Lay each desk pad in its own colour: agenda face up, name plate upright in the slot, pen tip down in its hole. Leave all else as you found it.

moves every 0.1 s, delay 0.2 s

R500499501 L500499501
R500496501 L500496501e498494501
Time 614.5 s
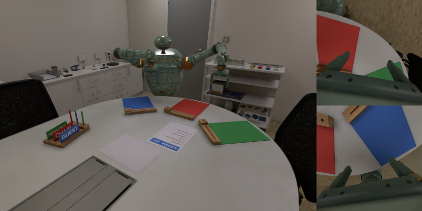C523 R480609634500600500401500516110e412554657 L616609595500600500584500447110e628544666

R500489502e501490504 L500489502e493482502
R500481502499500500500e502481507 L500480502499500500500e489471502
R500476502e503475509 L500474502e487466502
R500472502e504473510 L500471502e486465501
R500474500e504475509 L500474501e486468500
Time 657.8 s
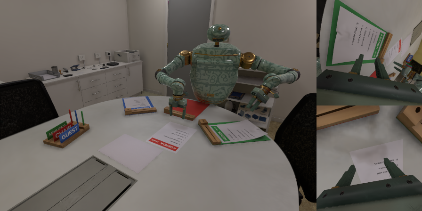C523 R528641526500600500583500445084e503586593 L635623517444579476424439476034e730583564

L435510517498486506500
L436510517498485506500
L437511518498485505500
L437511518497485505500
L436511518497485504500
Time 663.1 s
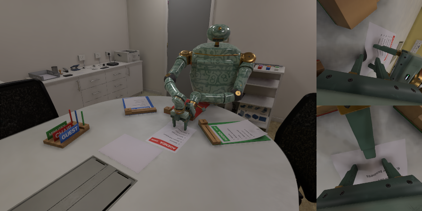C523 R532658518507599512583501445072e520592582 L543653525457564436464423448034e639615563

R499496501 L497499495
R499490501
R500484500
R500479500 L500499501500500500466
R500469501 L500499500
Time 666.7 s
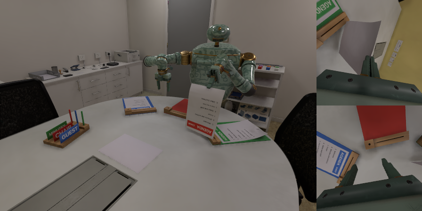C523 R507608571507599512583501444072e478566631 L577582503451563440460422451002e658598542

L556500471499513501500e548507504
L556501471498513501500e544504506
L557501471498513501500e540501506
L557501471498513500500e534497505
L556502472498512500500e527494503
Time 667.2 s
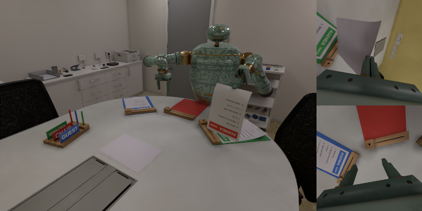C523 R507608571507599512583501444072e478566631 L608580487436561452452420464002e684600543

L555501473499512501500e521490501
L551501475499512501500
L545501478498510500500
L533501484498508500500
L521500490499505500500
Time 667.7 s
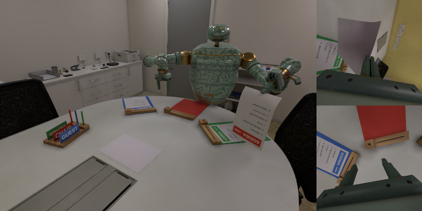C523 R507608571507599512583501444072e478566631 L637581472425558467446419477002e696594543

L510500495
hold
hold
hold
hold
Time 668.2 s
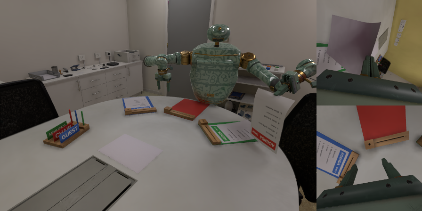C523 R507608571507599512583501444072e478566631 L645581467423558471445418482002e696591542

hold
hold
B499496502
B496491506
B494485509
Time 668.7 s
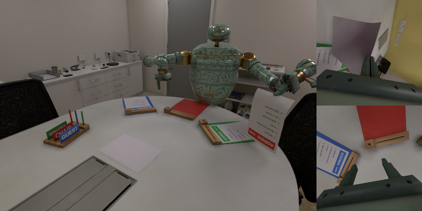C523 R507608571507599512583501444072e478566631 L645581467424558471445418481002e696591542

B492480511
B490474515
B488470518
B487465521
B485461523
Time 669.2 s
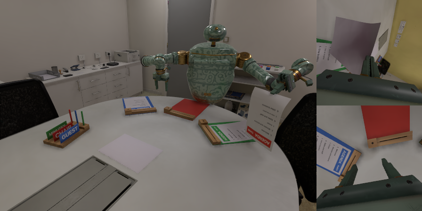C523 R502608573506599512586501448072e469566632 L644581476425558468446418479002e691591554

B484458525
B483455526
L500499501500501500500 B482452528
B481450529
B481449530
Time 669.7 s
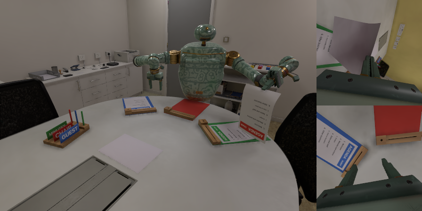C523 R490608577505599513590501456072e451566632 L641581493428558461448418474002e679591577

B481449530
B481448530
B481449530
B481450529
B482452528
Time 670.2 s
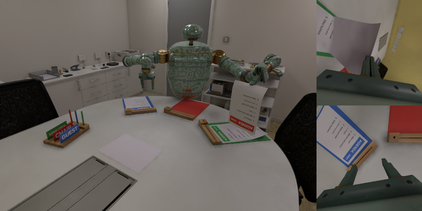C523 R474608580504599513594501467072e429566630 L634581515433558454451418469002e663590602

B483455527
B484458525
B485461522
B487465520
B488470518
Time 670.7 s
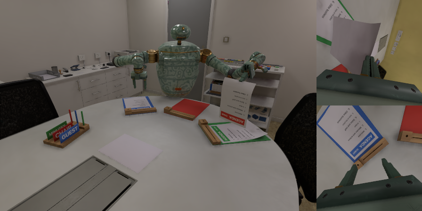C523 R460608582503599513597501477072e411566627 L626581533438558447455418464002e646590622

B490475515
B492480512
B494486509
B497491505
hold
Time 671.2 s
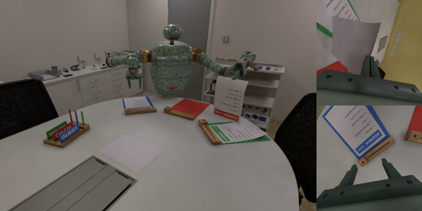C523 R452608582502599514599501483072e401566624 L620581543441558443457418461002e637590632

B499496501
B497492503
B495485505
B494479506
B492473508
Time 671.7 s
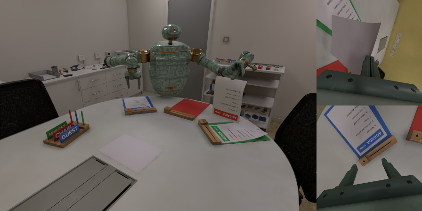C523 R450608582501599514599501484072e398566624 L618581544442558443458418461002e633590634

B491468510
B490463512
B488459513
B487455514
B486452515
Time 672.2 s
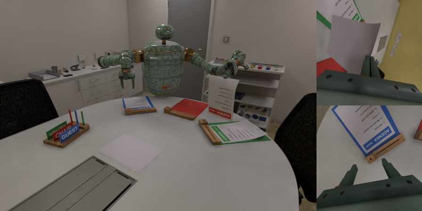C523 R436608582501599514599501488072e382566622 L606581551444558441459418459002e616590641

B486450516
B485448517
B485446517
B485446517
B485447517
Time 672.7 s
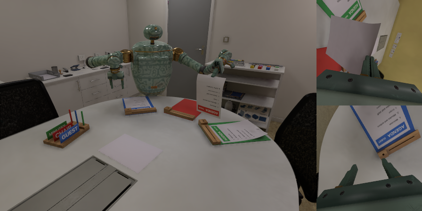C523 R415608581500599514600501494072e358566617 L587581560448558437462418457002e591590651

B485448516
B486450516
B487452515
B487455514
B488460513
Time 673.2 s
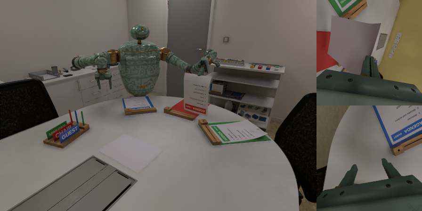C523 R393608578499599514600501500072e334566611 L565581568452558434464418455002e564590659

B490464511
B491469510
B492474508
L501500501 B494480506
B496486505
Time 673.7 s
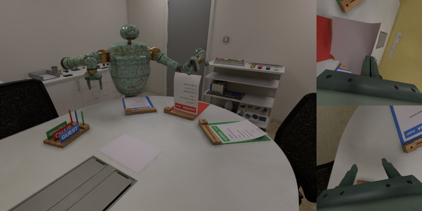C523 R378608575499599514600501504072e318566606 L550581573455558432466418453002e546590664

B498492503
hold
hold
hold
hold
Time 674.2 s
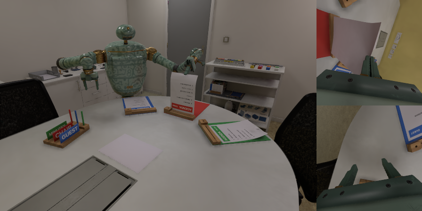C523 R374608574499599514600501506072e315566605 L546581574456558432467418453002e543590665

hold
hold
hold
L501500502
L504504508
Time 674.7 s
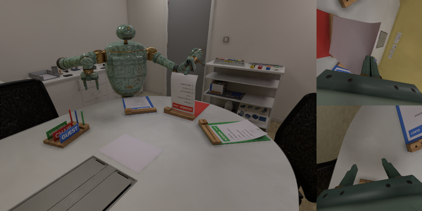C523 R374608574499599514600501506072e315566605 L546581574456558432467418453002e543590665

L509510515501500499500
L516517524502499499500
L522522531
L524525535502500499500
L524526536502500498500
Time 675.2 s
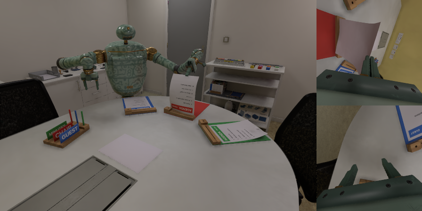C523 R374608574499599514600501506072e315566605 L552587582457559432466420451002e546595674

L523527536503499498500
L522528535504499498500
L522529534504500497500e501508524
L522531534504500497500
L522532533505500497500
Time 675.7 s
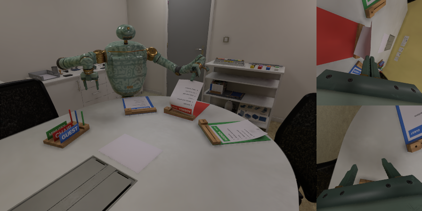C523 R374608575499599514600501506072e315566605 L565602602460564434464423447002e548600690

L521533532506500497500
L519535529506500497500
L517536526506500496500
L515537523506500496500
L513539521507500496500
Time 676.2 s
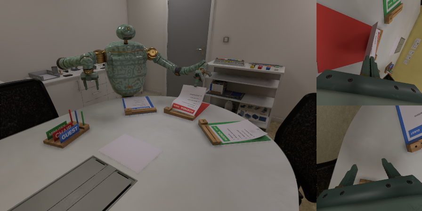C523 R374608575499599514600501506072e315566605 L577621619464572441460430440002e547603700

L510537517507500496500e494510501
L508533513506500496500e493510498
L505528509505500496500
L504522507504500497500
L502512504503500498500
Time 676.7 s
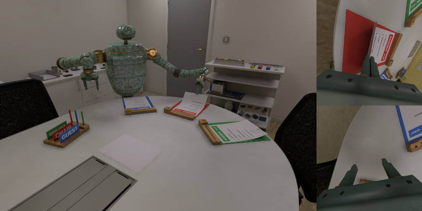C523 R374608574499599514600501506072e315566605 L583640628469580449455440434002e544608701

hold
hold
hold
L500500500
R505500502500502500460 L500500500500500500529
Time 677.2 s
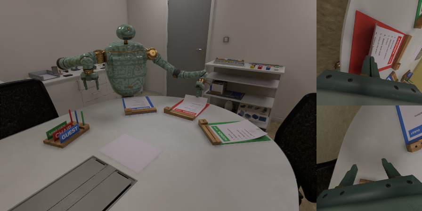C523 R374608575499599514600501506072e315566605 L584645629471583452453444432002e544608701

R513500504500506499460 L500498501
R525501507501513499476 L502494503
R538501511501520499500 L504488507
R550502514501525498500 L505479508
R558502517501529497500 L504469508
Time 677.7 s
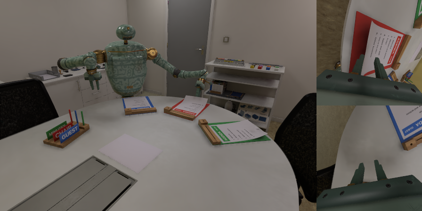C523 R384609577502599514599500487030e320566600 L584642631471583452453444432031e545607702

R562502517501531497500 L500459503
R564502517502532497500 L495451496501502499500
R564503517502532497500 L483458485503505497500
R563503517501532497500 L468476471506509494500
R563502517501532496500 L458490462507512492500
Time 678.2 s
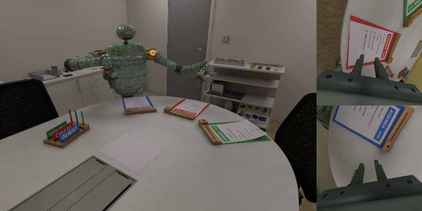C523 R418611586514598512575497434030e340566589 L582621629472585455450447432031e551597705

R563502516501532496500 L455497459507513491500e497501464
R563502516501532497500 L455500458508513491500e493502457
R564502517502532497500 L454500458508513491500e491499453
R563502517501532496500 L454499458508513491500e488496452
R562503517501532496500 L455499458508513491500e484493449
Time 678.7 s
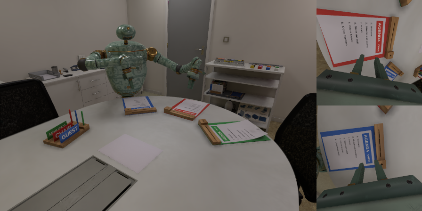C523 R453612594523597502524496403030e370563584 L558619607479594475427468440031e549596685

R562502516501532497500 L455499459508512490500e479491448
R562502516501532497500 L455499459508512490500e473489448
R558502515501530496500 L457498461507512491500e471487450
R552502514501527497500 L461498465506511492500e473482457
R542502511500522498500 L470499472505509494500e475484467
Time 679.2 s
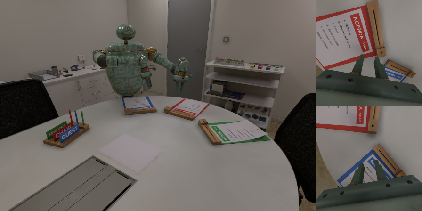C523 R487614602525596489465498407030e403559593 L534619585493600494410491457031e536590656

R529500508500515498500 L479499481503506496500
R517500505500509498500 L487500489502503498500
L495499496500501499500
L499499500
hold
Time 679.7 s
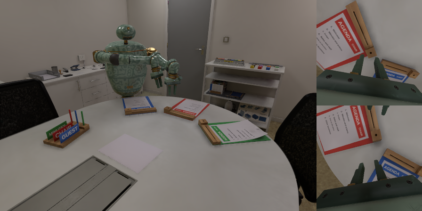C523 R501615605524596483442500419030e418558602 L524619575500600500406500466031e527585644

hold
B501498498
B504492490
B507484480
B511476470
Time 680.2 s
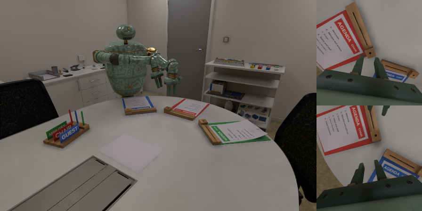C523 R499615604523596482441500419030e415558601 L522619573500600499406500467031e525585642

B514469462
B515464456
B516461452
B517460450
B517460451
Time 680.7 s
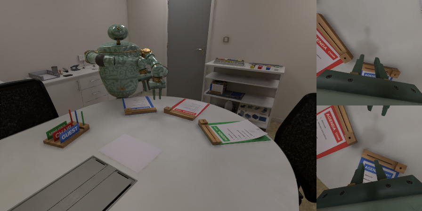C523 R469615580521596479430500429030e386558590 L486619547500600500402500481031e501585614

B516463454
B514467460
B512473467
B509481476
B505489486
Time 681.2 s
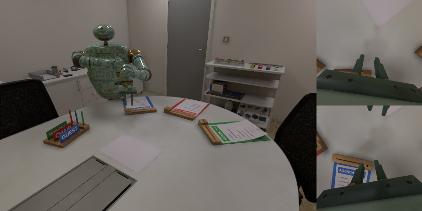C523 R431615559518596476419500441030e352558583 L443619524500600500400500497031e469585588

B502496495
B502498497
B504497493
B508494489
B511492485
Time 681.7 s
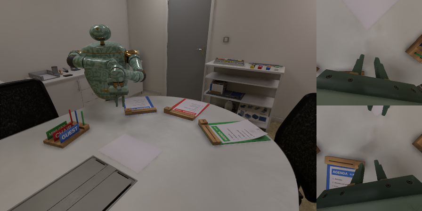C523 R424615556516596476417500444030e345558582 L435619520500600500400500501031e463585583

B513490482
B514488478
B516486475
B518485473
B519484472
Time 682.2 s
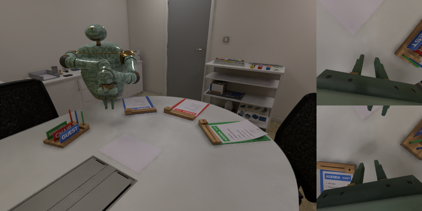C523 R409615545514596474413500450030e332558578 L417619509500600500400500508031e449585570

B520484470
B521483469
B521483469
B520483469
B520484470
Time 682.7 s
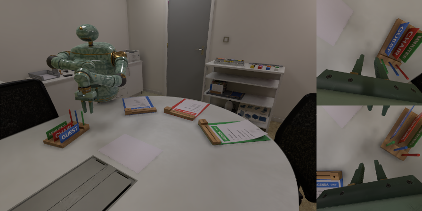C523 R384615532512596473408500461030e311558573 L387619495500600500402500520031e427585552

B519484472
B517485474
B516487476
B515489479
B512490482
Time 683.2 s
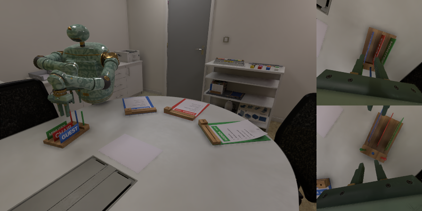C523 R359615523509596472404500471030e292558571 L359619485500600500405500530031e404585538

B509492486
B507494490
B504497494
hold
hold
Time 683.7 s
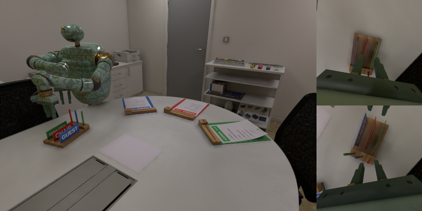C523 R348615519507596472403500475030e283558571 L346619482500600500406500535031e394585533

R501499501
hold
hold
hold
hold
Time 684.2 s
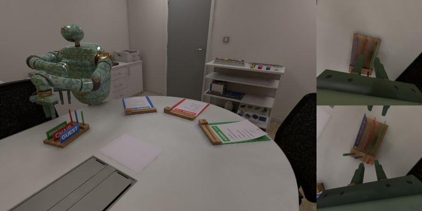C523 R348615519507596472403500475030e283558571 L346619482500600500406500535031e394585533

Le504495498
Le509487496
L500499500e512481495
Le512478495
Le510478496
L500498500e509478497
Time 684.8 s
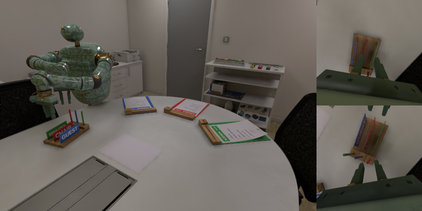C523 R348615519507596472403500475030e283558571 L346619482500600500406500534031e398578530

Le506477497
Le505477498
Le504477499
Le501477499
L500499500499501500500e500476500
